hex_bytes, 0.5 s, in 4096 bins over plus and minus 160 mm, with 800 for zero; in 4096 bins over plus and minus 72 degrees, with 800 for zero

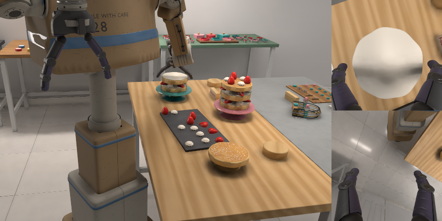R -188 222 676, 0 100 0, 78 0 63, 126, tips 0 -74 146, 0 74 147. L 65 552 1736, 3 92 39, 100 0 -8, 126, tips 0 96 131, 0 -96 133. Base. Camera 1522, 1 40 92, 100 -3 0

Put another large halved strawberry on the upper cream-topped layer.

8048027FE8008008000008008008008008008008D7802620800800800000800800800800800800800800800
